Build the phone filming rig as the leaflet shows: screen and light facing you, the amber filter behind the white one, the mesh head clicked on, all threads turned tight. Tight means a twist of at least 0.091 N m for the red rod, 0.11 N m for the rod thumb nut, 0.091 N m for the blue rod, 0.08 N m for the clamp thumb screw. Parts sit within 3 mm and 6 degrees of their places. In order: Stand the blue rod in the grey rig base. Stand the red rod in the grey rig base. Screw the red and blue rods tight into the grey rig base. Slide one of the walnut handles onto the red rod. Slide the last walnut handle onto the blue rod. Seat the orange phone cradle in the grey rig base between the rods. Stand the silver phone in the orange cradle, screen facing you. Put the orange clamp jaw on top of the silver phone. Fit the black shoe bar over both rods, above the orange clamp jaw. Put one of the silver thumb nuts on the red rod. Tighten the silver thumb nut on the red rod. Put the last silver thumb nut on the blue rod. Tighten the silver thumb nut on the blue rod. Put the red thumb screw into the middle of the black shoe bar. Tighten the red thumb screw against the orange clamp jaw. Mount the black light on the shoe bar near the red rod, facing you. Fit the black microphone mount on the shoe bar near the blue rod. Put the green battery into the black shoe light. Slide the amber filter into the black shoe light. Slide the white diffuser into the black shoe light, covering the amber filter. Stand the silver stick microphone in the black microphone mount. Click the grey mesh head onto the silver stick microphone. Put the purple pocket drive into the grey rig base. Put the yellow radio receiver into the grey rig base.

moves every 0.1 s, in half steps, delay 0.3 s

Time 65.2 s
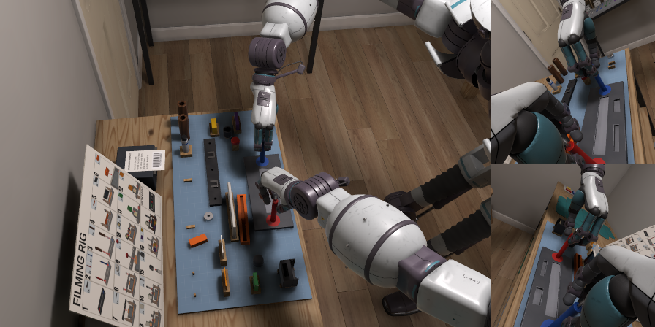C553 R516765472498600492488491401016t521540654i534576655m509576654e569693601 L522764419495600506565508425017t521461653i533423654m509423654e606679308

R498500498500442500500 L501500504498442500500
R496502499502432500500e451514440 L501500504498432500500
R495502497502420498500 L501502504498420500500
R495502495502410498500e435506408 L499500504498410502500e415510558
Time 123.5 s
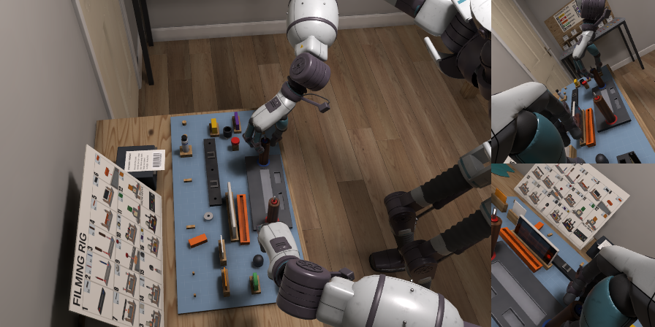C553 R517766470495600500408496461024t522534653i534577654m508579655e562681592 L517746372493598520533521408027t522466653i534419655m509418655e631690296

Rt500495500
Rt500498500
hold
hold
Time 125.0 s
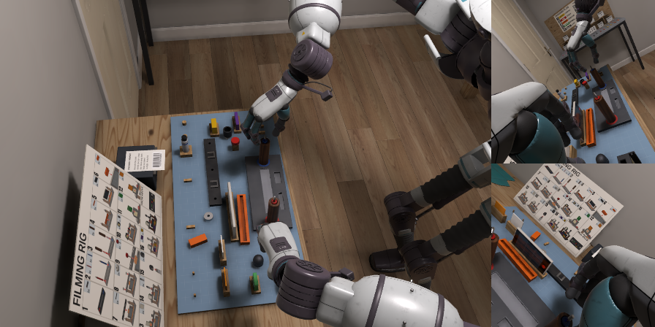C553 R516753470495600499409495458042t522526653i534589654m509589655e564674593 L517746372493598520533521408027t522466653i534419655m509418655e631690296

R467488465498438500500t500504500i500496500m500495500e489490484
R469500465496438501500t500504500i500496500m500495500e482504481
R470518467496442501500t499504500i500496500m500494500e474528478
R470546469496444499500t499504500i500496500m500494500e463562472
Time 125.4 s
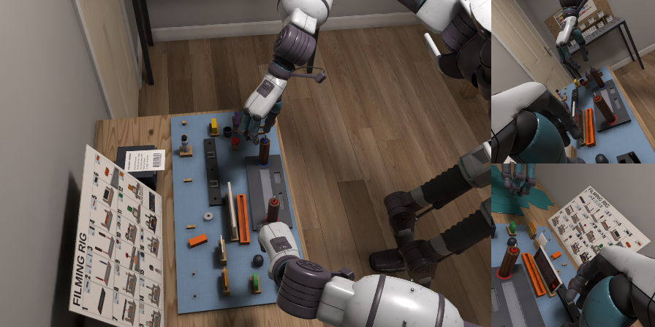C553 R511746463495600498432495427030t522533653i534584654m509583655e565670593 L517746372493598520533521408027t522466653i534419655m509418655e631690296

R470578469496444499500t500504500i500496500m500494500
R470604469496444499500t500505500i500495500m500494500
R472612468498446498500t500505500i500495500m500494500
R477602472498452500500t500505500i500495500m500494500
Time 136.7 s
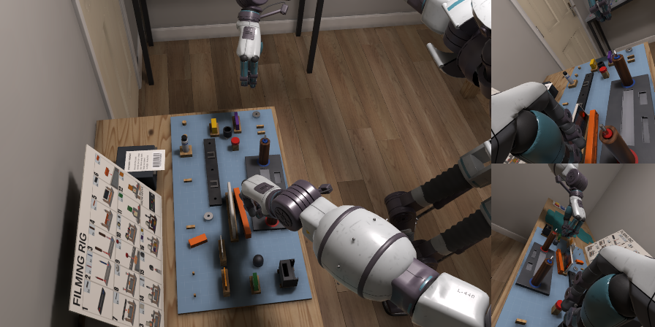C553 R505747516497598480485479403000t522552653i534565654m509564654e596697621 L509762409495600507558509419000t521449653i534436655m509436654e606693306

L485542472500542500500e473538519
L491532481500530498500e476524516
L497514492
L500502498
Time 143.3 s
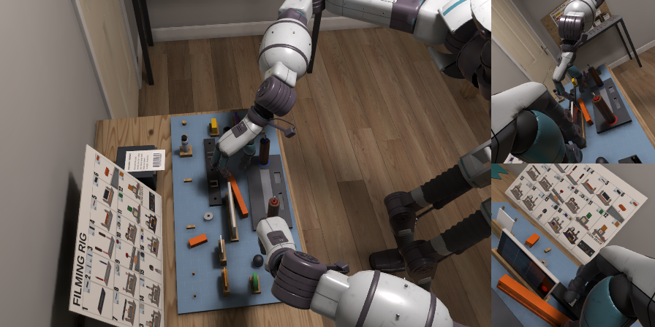C553 R494773452495600498407495463027t522535653i534582655m509582654e551708578 L516747375492598519532520407000t521449653i534436655m509436654e628697297

L498500502
hold
hold
hold
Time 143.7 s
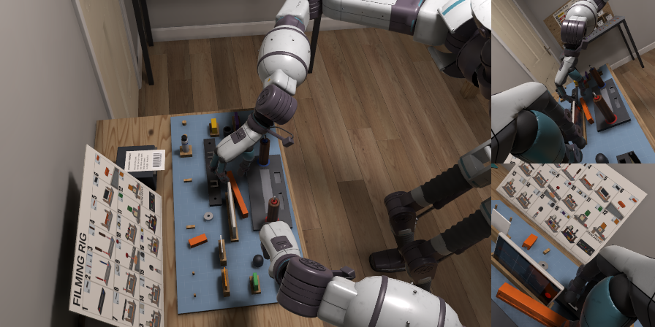C553 R493774450495600499406495467027t522535653i534582655m509582654e548710572 L517746373492598519533521408000t521449653i534436655m509436654e631697295

L502500500
hold
hold
hold
hold
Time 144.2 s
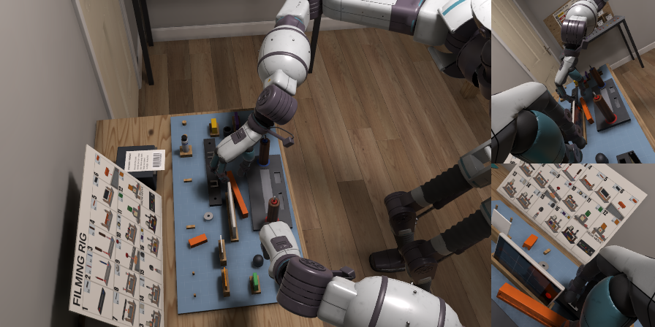C553 R493774449495600499406495467027t522535653i534582655m509582654e548710572 L517746372492598519533521408000t521449653i534436655m509436654e631697295

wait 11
R500516502i500499500m500499500
R500532502
R498540502
R498536500t500501500
R500534500
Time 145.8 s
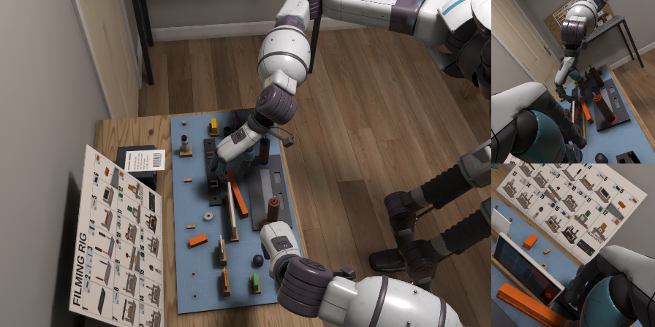C553 R493775450495600499406495467027t522535653i534582655m509582654e548710572 L518746372492598519533521408000t521449653i534436655m509436654e631697295

R502532500
R500518500
R500506500
hold
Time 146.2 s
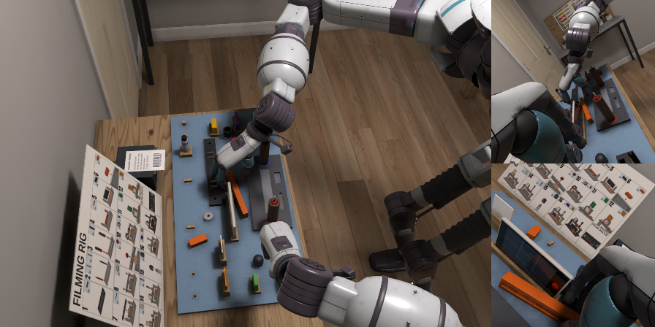C553 R493783450495600499406495467025t522535653i534581654m509581654e548715572 L518746372492598519533520408000t521449653i534436655m509436654e631697295

Rt500501500i500499500m500499500
Rt500504500i500495500m500495500
hold
Rt500504500i500495500m500495500
Rt499503500i500495500m500495500
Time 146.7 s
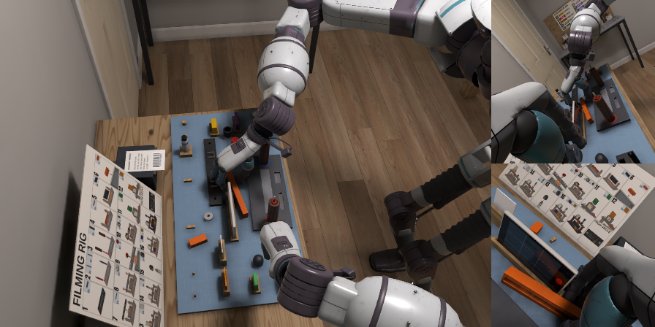C553 R493786450495600499406495467024t522536653i534580655m509580654e549717572 L518746372492598519533521408000t521449653i534436655m509436654e631697295

Rt499503500i500495500m500495500
Rt500501500i500495500m500495500
Rt501504499i499498499m500499499
Rt502514496i499495498m500496497
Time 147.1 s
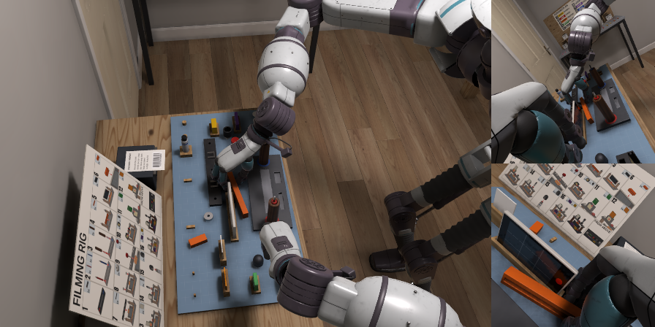C553 R493786450495600499406495467013t521540653i534574655m509574655e549717572 L518746372492598519533521408000t521449653i534436655m509436654e631697295

Rt502522492i498492496m499493495
Rt502522492i498490496m499491496
Rt502521493i498489496m499490496
Ri498488496
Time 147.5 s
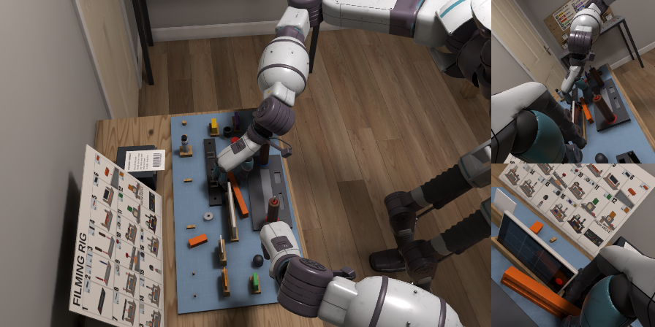C553 R493786450495600499406495467010t522542653i534573655m509573654e549717572 L518746372492598519533521408000t521449653i534436655m509436654e631697295

hold
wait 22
R502486500e498486502
R502470500e499480504
R502454500e499476506 L500498500
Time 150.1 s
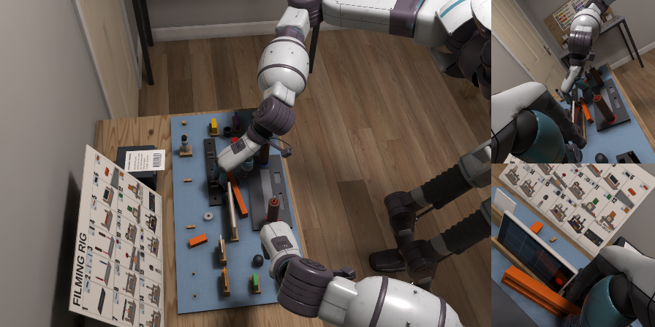C553 R493786450495600499406495467009t522543652i533572654m509572654e549717572 L518746372492598519533521408000t521449653i534436655m509436654e631697295

R504446499e499474506
R504430501e496462503
R502416502e497454505
R502408500e496454503
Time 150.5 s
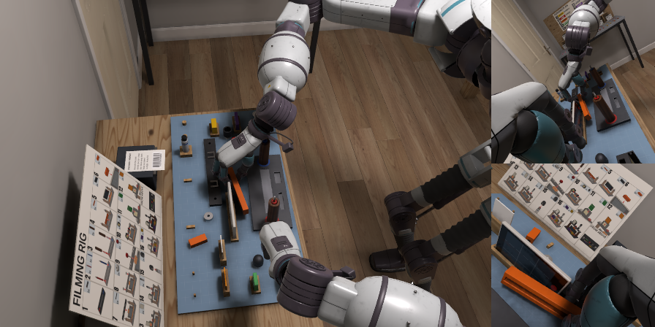C553 R494779450495600498406495467009t522543652i533572654m509572654e548713572 L518746372492598519533521408000t521449653i534436655m509436654e631697295

R504408499e498454502
R504408501500502498500e498452498
R507410505501506494500e497450496
R513424514505516485500e494454491
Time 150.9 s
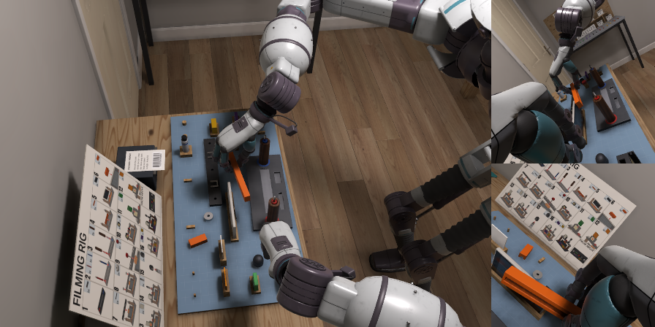C553 R494762450495600498406495467009t522543652i533572654m509572654e548705573 L518746372492598519533521408000t521449653i534436655m509436654e631697295

R514436522506528477500e490458479
R517464525507534470500e490466479
R517486527507534468500
R517498529504536467500t501520493
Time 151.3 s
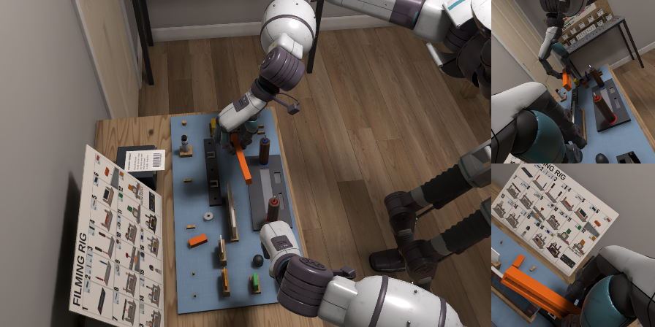C553 R497744452502600500403502475009t522543652i533572654m509572654e547695573 L518746372492598519533521408000t521449653i534436655m509436654e631697295

R518504531502536467500
R516502532498536468500
R516504532496536468500
R518506533496536468500
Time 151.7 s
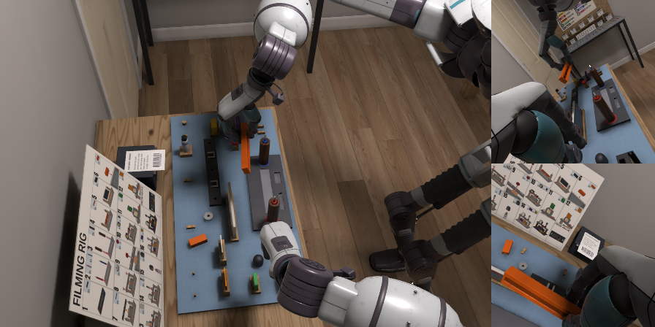C553 R502741458524597499403524500009t521543652i533572654m509572654e546690570 L518746372492598519533520408000t521449653i534436655m509436654e631697295

R518504533494536468500e509508519
R518504535490536469500e515510528
R519504537489536470500e521516537
R521504537487534470500
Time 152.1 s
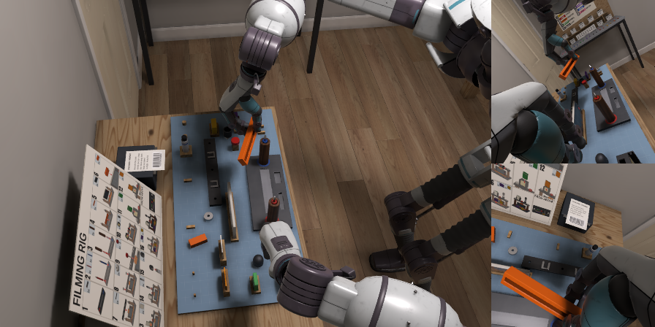C553 R506741464544589487414546523009t521543652i533572654m509572654e547693572 L518746372492598519533521408000t521449653i534436655m509436654e631697295

R521504537485534472500
R520506535483536473500
R522506535481536475500
R523504537479536475500
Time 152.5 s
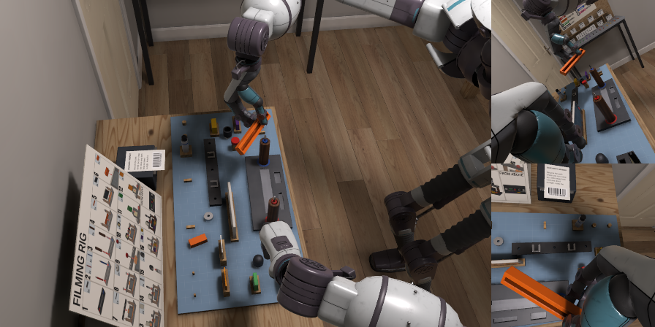C553 R512741472556574464437567539009t521543652i533572654m509572654e553697582 L517746372492598519533521408000t521449653i534436655m509436654e631697295

R525504538478534478500
R525504538476534478500
R525506536476534480500e567514569
R525506536475536482500e573514568
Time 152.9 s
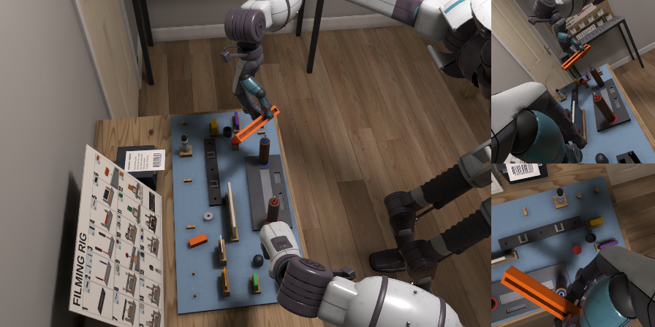C553 R516741477556559442458581542009t521543652i533572654m509572654e560701591 L517746372492598519533521408000t521449653i534436655m509436654e631697295

R527506536473536483500e579516567
R529506536471536485500
R529506536470536489500
R529506536470536491500
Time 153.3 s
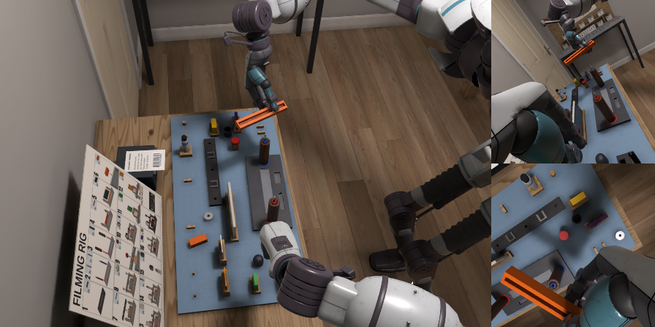C553 R521741484545540420480592535009t521543652i533572654m509572654e573705605 L517746372492598519533521408000t521449653i534436655m509436654e631697295

R530506533470534491500
R528506530472530493500
R521506525477526496500
R511504514
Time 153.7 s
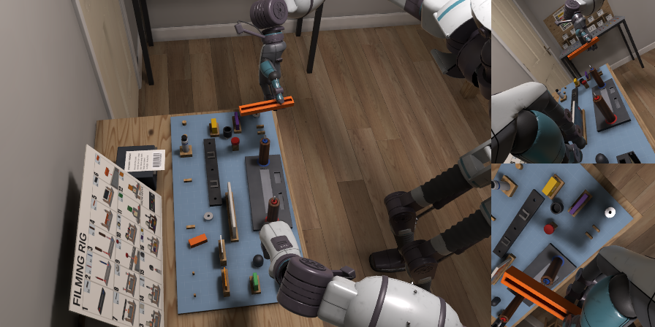C553 R526742490524518405495598517009t521543652i533572654m509572654e592707618 L518746372492598519533521408000t521449653i534436655m509436654e631697295

R503502506496506501500
R500500498
hold
hold
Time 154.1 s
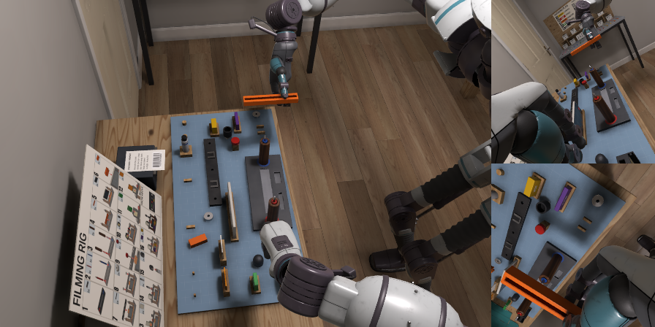C553 R529742494510505401499600505009t521543652i533572654m509572654e608706626 L518746372492598519533521408000t521449653i534436655m509436654e631697295

hold
hold
hold
hold
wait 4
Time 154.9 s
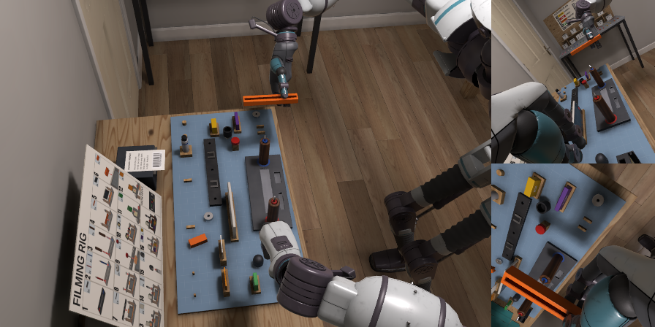C553 R529742494509505401499600505009t521543652i533572654m509572654e608706626 L518746372492598519533521408000t521449653i534436655m509436654e631697295

hold
L499494531500502500500
R500498500504500501500 L499486563498504498500t500504500i500495501m501494501
R500498502506500501500 L498480592496506499500t500515500i501486501m501485501e452484517
R498498502506500501500 L496476606496506499500t501517500i500481500m500480501e447478520
L497474612496508499500t500520500i500481499m500484499e437478525
R500500500 L499476612496508499500m500488500e436484528
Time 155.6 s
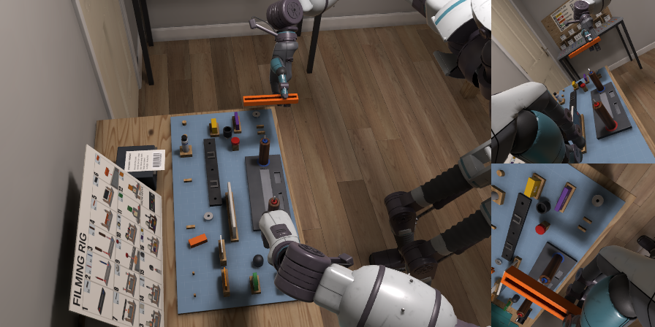C553 R529742493509507401499600506009t521543652i533572654m509572654e608706626 L518744381493598518531519407000t521450653i534433655m509433654e628697296

L499474610498508498500i500493500m500494500e433482532
L499476610498506498500e431478537
L497472612496506501500e430474541
L499476612496508501500e427472547
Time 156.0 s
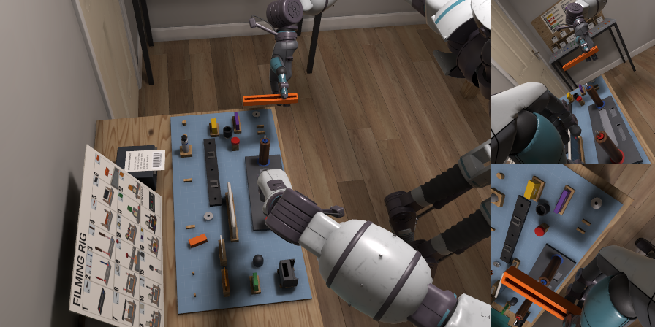C553 R529742494509508401499600508009t521543652i533572654m509572654e607706626 L517739404496599515527516405038t521471653i534412654m509413655e615692302

L499474612498508500500e428470551
L499476612498508498500e425474558
L499476612496506499500e428472562
L497474610496506501500e427470568
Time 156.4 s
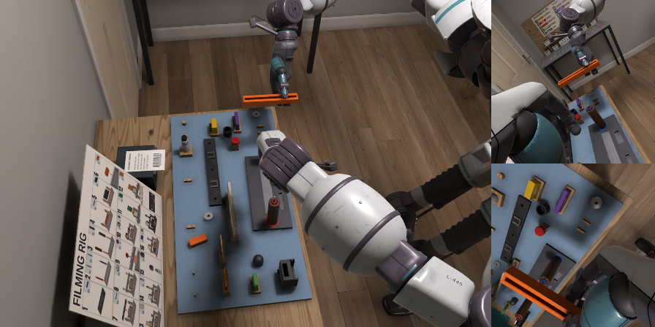C553 R529741494509508401499600508009t521543652i533572654m509572654e607705626 L517733428497599512521512403042t521473653i534411655m509411655e600687311

L497472610498508500500e433466571
L499478612498508500500e434466577
L499474612496506501500
L499476612496506501500
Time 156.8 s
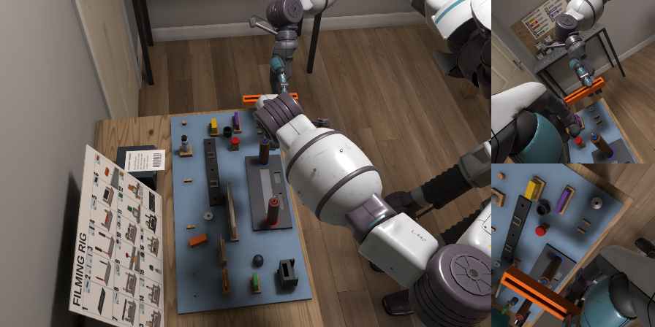C553 R529742494509508401499600508009t521543652i533572654m509572654e607705626 L517728451498600509517509402042t521473653i534411655m509411655e584680324

L499476608496508501500e444474587
L500478604498508500500e452470586
L499480586498506500500
L499488563
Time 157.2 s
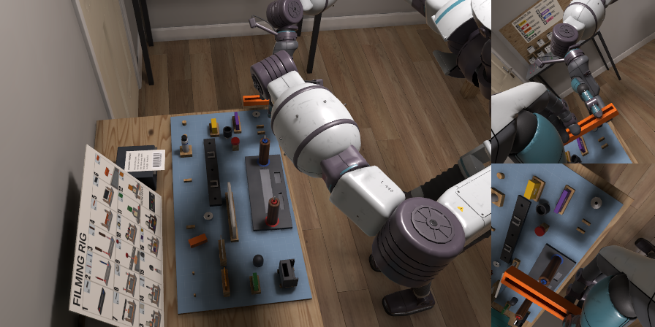C553 R529742494509509401499600508009t521543652i533572654m509572654e607705626 L517723475499600506511506401042t521473653i534411655m509411655e571674342

L500508533
L500526510
L500536498e498512498
L500532498
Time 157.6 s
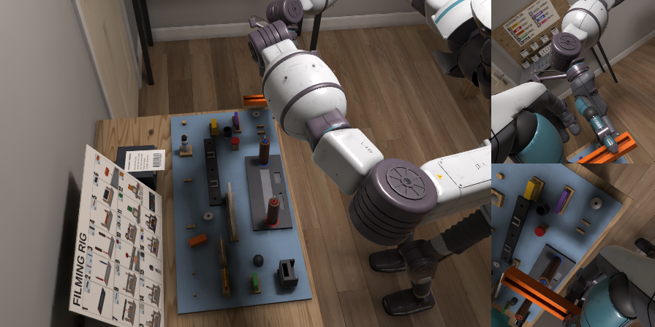C553 R529742494509508401499600508009t521543652i533572654m509572654e607705626 L517721492500600504508504400042t521473653i534411655m509411655e561669359

L500518498
hold
hold
hold
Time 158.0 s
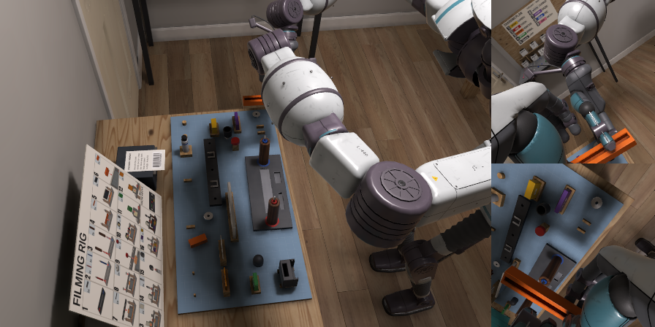C553 R529742494509509401499600508009t521543652i533572654m509572654e607705626 L517727491500600504508504400042t521473653i534411655m509411655e561671359

L500520500498500500500t500499500i500501500m500501500
L500540500
L500550500
L498544500e498518498
L500526500e500506498
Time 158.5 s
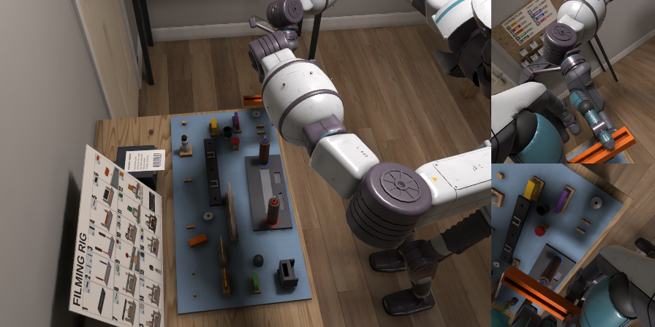C553 R529742494509508401499600508009t521543652i533572654m509572654e607705626 L517728491499600504508504400041t521473653i534411655m509411655e561672358

hold
L500498500
Lt500498500i500502500m500502500
Lt500495500i500506500m500506500
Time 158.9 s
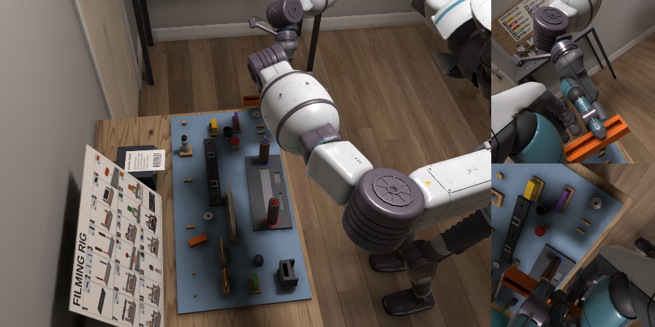C553 R529742494509509401499600508009t521543652i533572654m509572654e607705626 L517737491499600504508504400040t521472653i534412655m509412655e560676358

Lt500495500
Lt500495500i500506500m500506500
Lt500496500i500506500m500506500
Lt500496500i500506500m500506500
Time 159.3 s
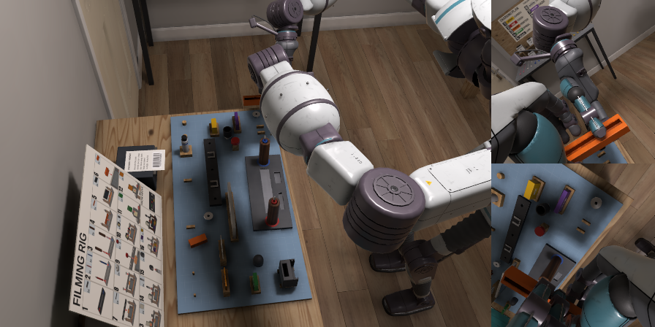C553 R529742494509508401499600508009t521543652i533572654m509572654e607705626 L517737491499600504508504400036t521470653i534414655m509414655e560676359

Lt500496500i500501500m500506500
L500500500t500497499i499503499m500502499
Lt501491497i499505498m500504497
Lt501485495i499508497m499507496
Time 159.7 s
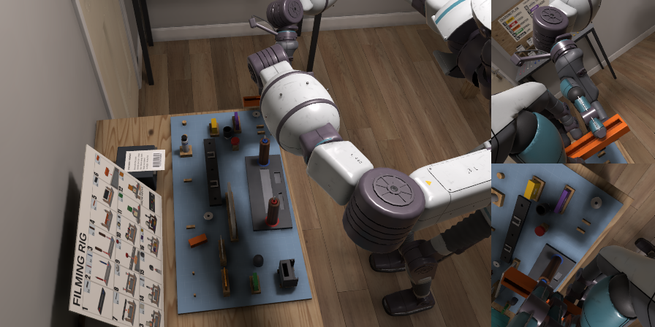C553 R529742494509508401499600508009t521543652i533572654m509572654e607705626 L517737491499600504508504400024t521465653i534421655m509421655e560676359

Lt501484496i499509498m499508497
hold
hold
hold
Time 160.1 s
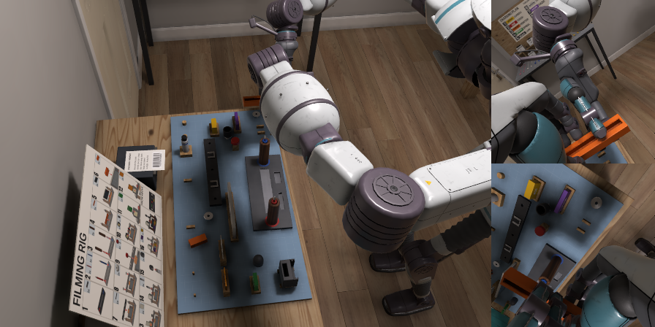C553 R529742494510508401499600508009t521543652i533572654m509572654e607705626 L517737491499600504508504400021t522464653i534422654m509422654e560676359

Li499508497
Rt501515496i499491497m500492497
Rt500505499i500497499m500497499
Rt500500499i500501500m500501500
Rt500500499
Rt500500499i499501500m500501500
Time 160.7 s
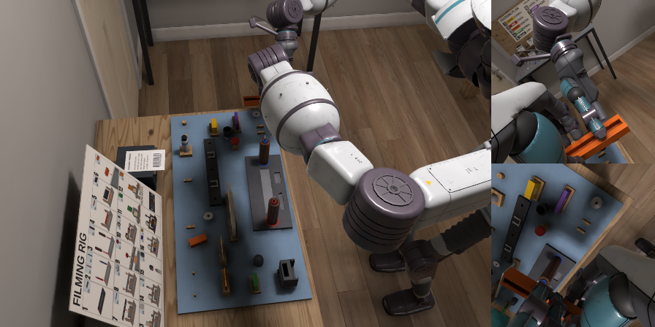C553 R529742494509508401499600508009t521543653i533572654m509572654e607705626 L517737491499600504508504400021t521463653i534422654m509422655e560676359

Rt500499500i500501500m500501500
Rt500498500i500503500m500503500
Rt500493501i500507500m500508500
Rt500490501i500509500m500509500
Rt500493501
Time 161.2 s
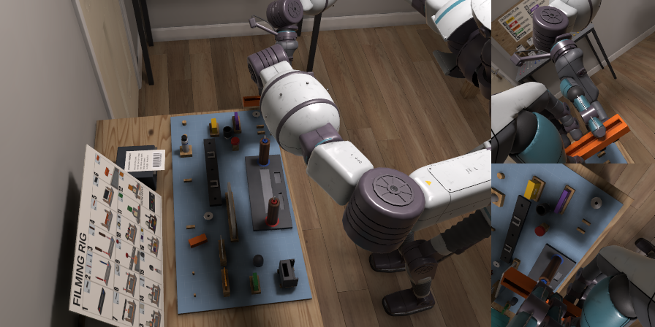C553 R529742494509508401499600508014t521541652i533575655m509574654e607705626 L517737491499600504508504400021t521463653i534422654m509422655e560676359

hold
hold
hold
hold
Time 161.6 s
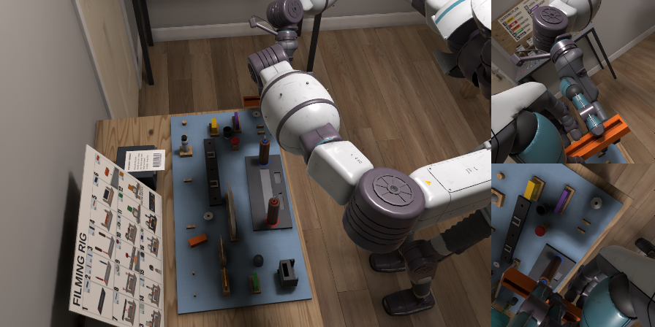C553 R529742494509508401499600508031t521532653i533583655m509583654e607705626 L517737491499600504508504400021t521464653i534422654m509422655e560676359

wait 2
R499500504
R499498527
R495496550
R493494564500498500500
R493494566502494500500
R485494553511480502500
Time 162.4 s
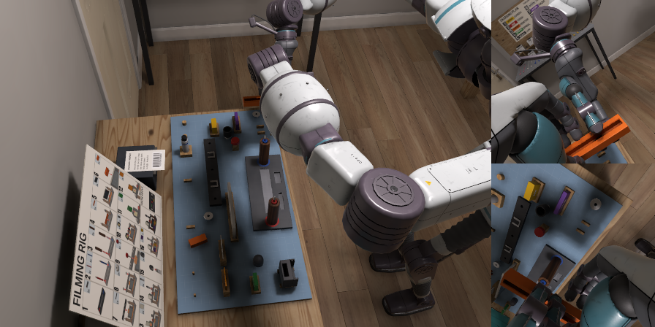C553 R529742496509509401499600508032t521531653i533584655m509584654e609705626 L517737491499600504508504400021t521464653i534422654m509422655e560676359

R478496536521464504500 L499500496500496500500
R475500517528450507500e414510464 L498504478500480500500
R472500501532444511500 L500508455500460500500
R474498492531442515500 L504510440502446500500
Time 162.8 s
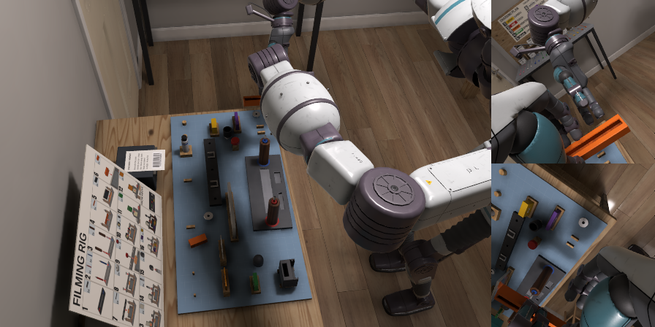C553 R528740509515512402497599511032t521531653i533584655m509584654e613703628 L517737492499600504508504400021t521464653i534422654m509422655e560676359

R480496489529444517500 L506510432502440500500e551422454
R482498491526446520500 L506510432500438500500e548436459
R483498493524446522500 L505510436498438502500e535484457
R481502493523444524500 L503514435498436500500
